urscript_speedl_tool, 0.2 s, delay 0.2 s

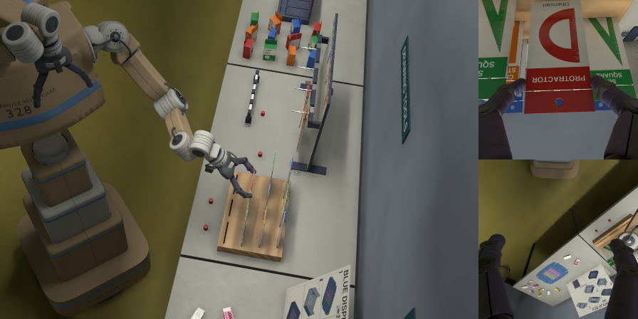R -391 1136 991, 5 100 -8, 84 0 54, 126, tips 0 -74 146, 0 74 147. L 144 1519 974, 70 71 -11, 15 0 99, 77, tips 0 47 146, 0 -46 147. Base. Camera 1729, 6 82 57, 100 -7 0

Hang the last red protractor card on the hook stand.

speedl(in_tool([0.002, 0.002, -0.001, 0.00, 0.00, 0.00]), a=5) # right
rq_move(0) # right
set_thumb([0.000, 0.000, 0.000]) # right
set_index([0.000, 0.000, 0.000]) # right
speedl(in_tool([-0.016, 0.241, 0.017, 0.00, 0.00, 0.00]), a=5) # left
rq_move(130) # left
set_thumb([0.000, 0.000, 0.000]) # left
set_index([0.000, 0.000, 0.000]) # left
set_base([0.000, 0.000, 0.00])
